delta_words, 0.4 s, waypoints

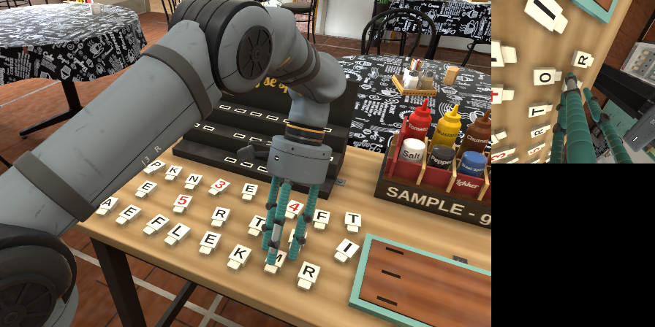R 60 483 411, -18 90 -39, 59 -22 -78, 44. Base. Camera 511, 0 58 81, 100 -1 0

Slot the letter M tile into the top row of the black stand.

R right 1 down 1 away 4 tipnear 6 tipleft 3
